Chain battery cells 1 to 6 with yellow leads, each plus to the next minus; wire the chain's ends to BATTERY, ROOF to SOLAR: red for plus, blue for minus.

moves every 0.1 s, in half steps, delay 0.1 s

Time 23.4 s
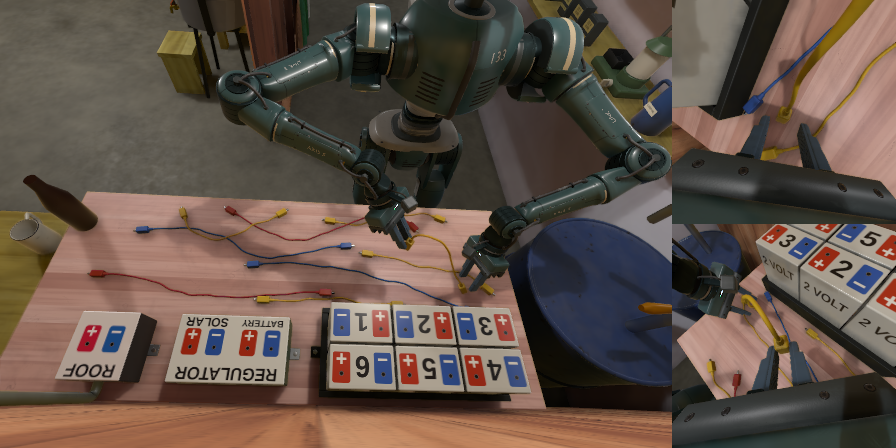C560 R554663329551577461439500421016e458608383 L606701317491593463480534592040e676622362

L492524490
L495514495500500500500
L496506497
hold
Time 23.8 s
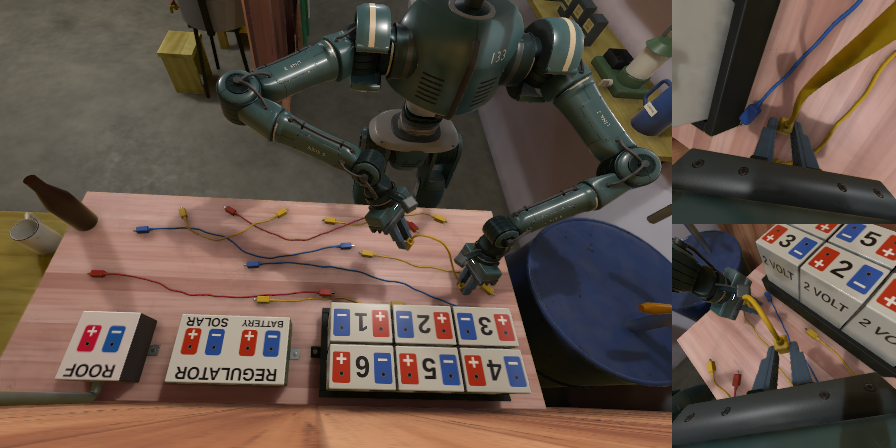C560 R554663329551577461439500421016e458608383 L604706315492593464484534593019e672625360

hold
L500502500
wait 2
R499498492 L498492500502496502500
R501496482500502500500 L496478501501492504500
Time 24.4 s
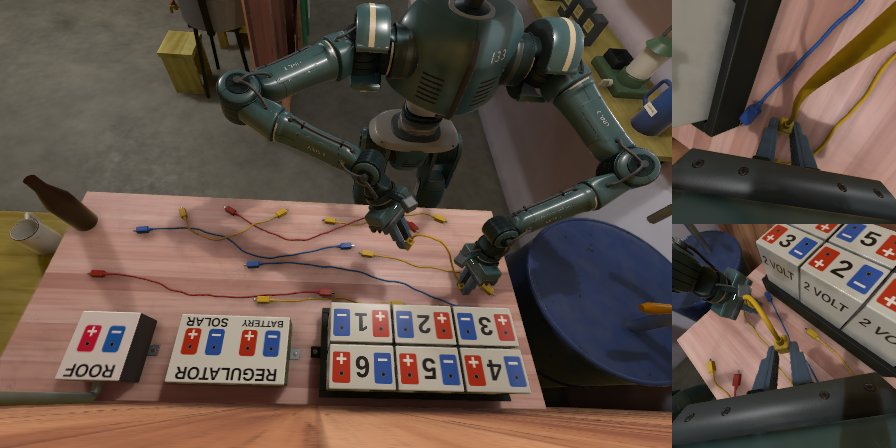C560 R554663329551577461439500421016e458608383 L604706315492593464484534593017e672625360

R503490464500506500500 L492452499503486507500
R501484449500510500500 L486432497504478509500
R500480435500512500500 L481414491504472511500e496462489
R499478429500512500500 L479406482502468513500
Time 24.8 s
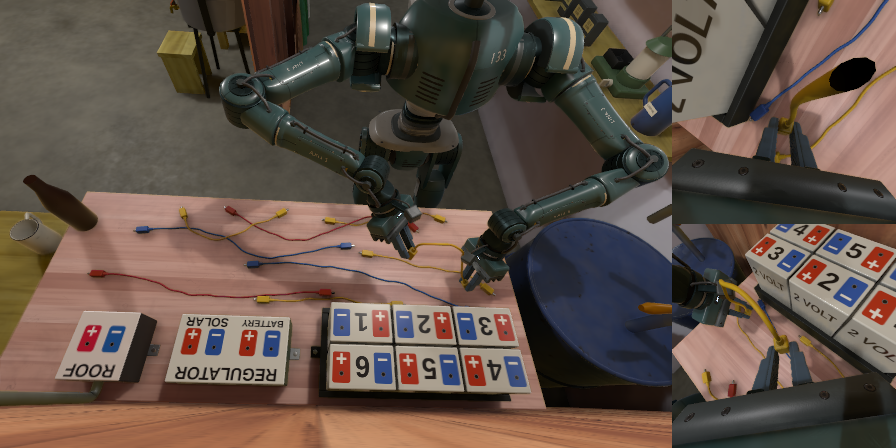C560 R554661321549577459435500424016e460608380 L602695314491593465470531590017e673622360

R500478425498512500500 L475404471501468516500
R500478425498514500500e528488467 L474410463501468516500
R501478425500514500500e533486465 L474416451501470518500
R502476423500514500500e534486468 L474420442498470520500e491484494
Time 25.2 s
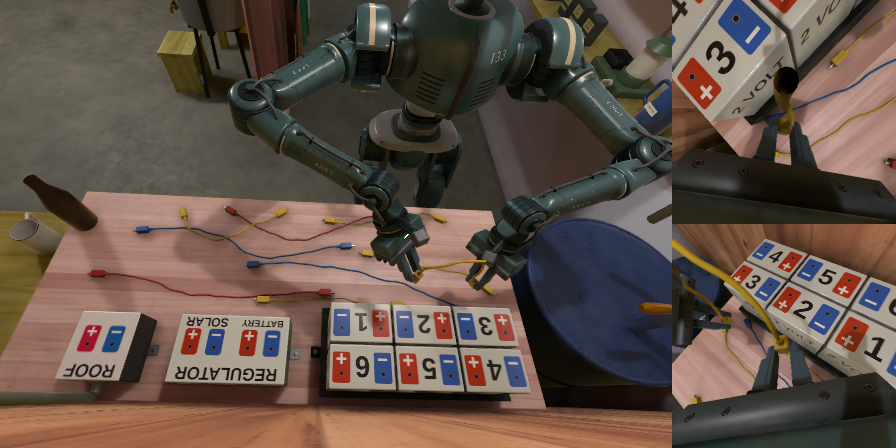C560 R554656305545576454428500430016e466606373 L597675307489593464446525580017e671614357

R500478423500514500500 L472428432494470519500e470480484
R500480423500512500500 L471436424494470519500e466478484
R500480425498512500500 L470444417492472521500
R500482425498514500500 L473456412492472523500
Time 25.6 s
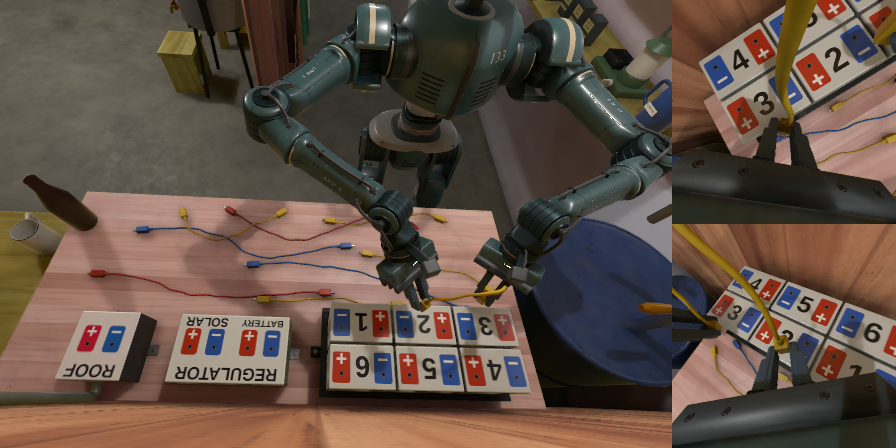C560 R555652288541577451422500437016e474604366 L591660292484589458427518566017e665609354

R502484423500514500500 L474472406490472523500
R502488423500514500500e552494469 L475486404490472523500
R500496425500512502500e556494470 L477504404488474522500
R499500429498512502500 L482514409488476520500
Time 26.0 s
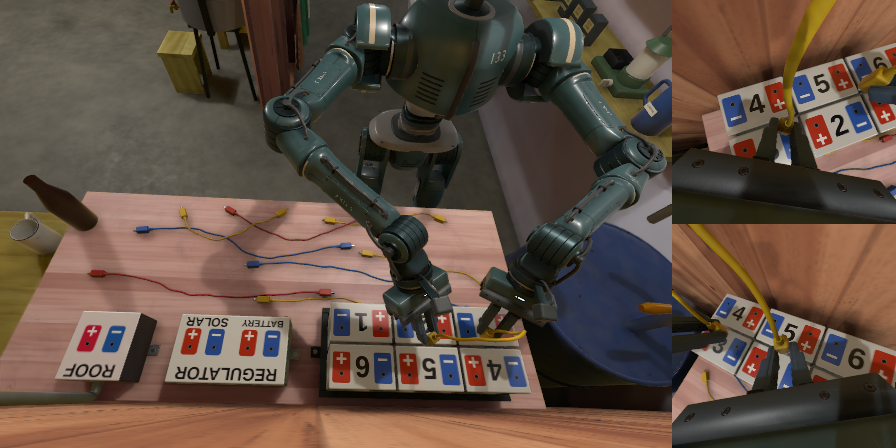C560 R555649272536577447416501445016e484603359 L586655273479583449413508548017e654610351

R500506443498510500500 L487524426489480516500
R500510457500508500500 L490526445492486513500
R498510475 L493522470495492507500
R500508490 L498514487
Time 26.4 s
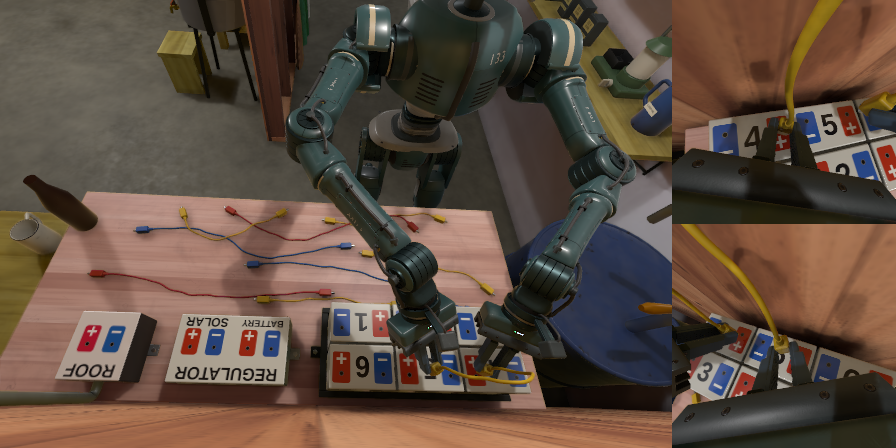C560 R555650261532577445413500450016e495605355 L583659258477577441407500536017e643615349

L501506496
L500502500498500500500
hold
hold
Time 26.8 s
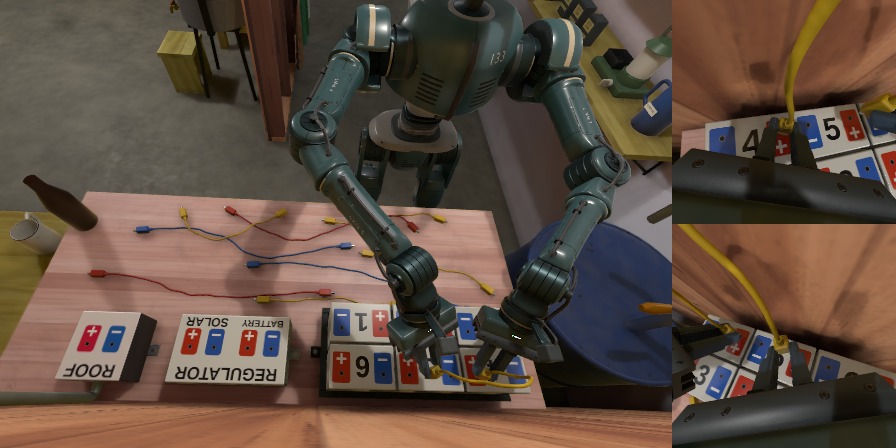C560 R555651260532577445413500451016e496605354 L583661258478576440407501535017e642616349

hold
L505506497502500498500e494494499
L507510495503498496500
L505510497
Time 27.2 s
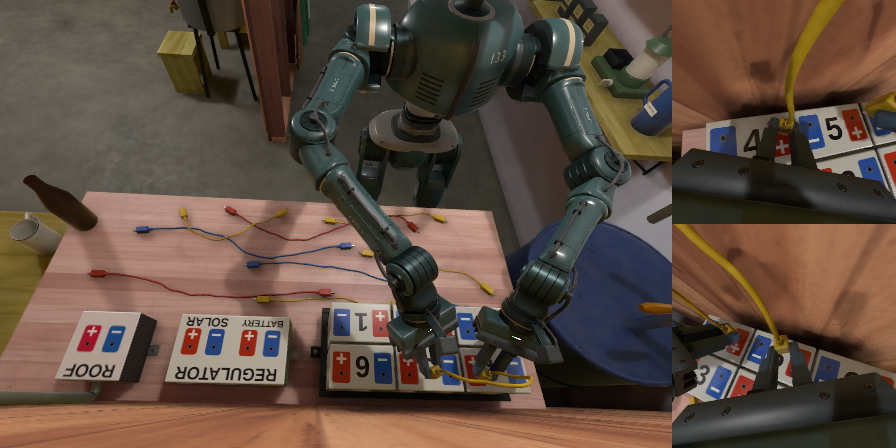C560 R555651260532577445413500451016e496605354 L584661257478577440406501535017e642616349

L502510500
L500514500
R500500500 L500516500
L502518502
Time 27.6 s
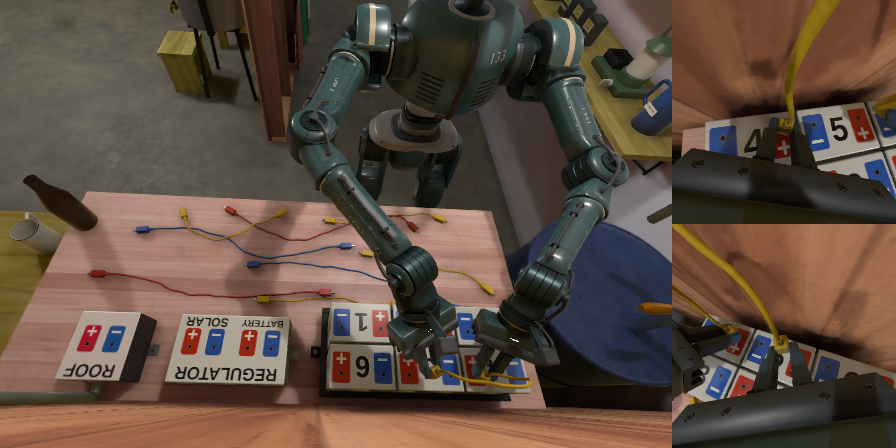C560 R555651260532577445413500451016e496605354 L584664257479577440406502535017e641616349

L503522505
L503532505
L502544502
L502546502
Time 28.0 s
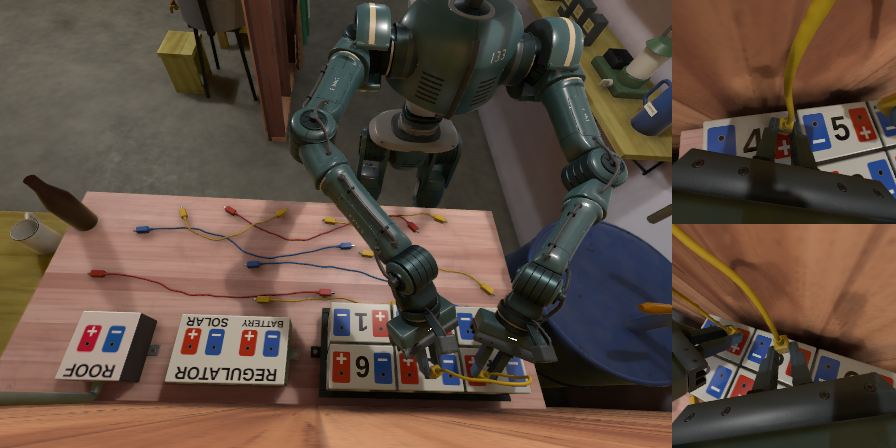C560 R555651261532577444413500451016e496605354 L584665257478576438406502535017e642618350

L502546500
L500532500
L500516498
L500512498
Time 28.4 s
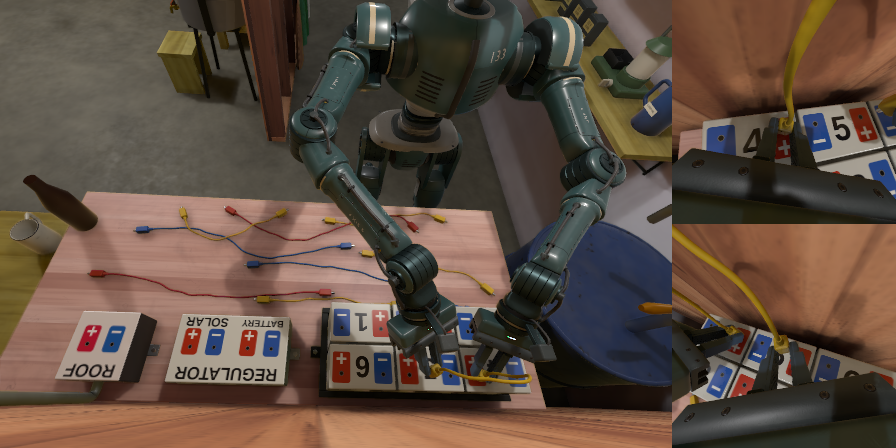C560 R555651261532577444413500451016e496605354 L584665257479576438406502535017e641618350

hold
hold
hold
hold
L502524502495500503500
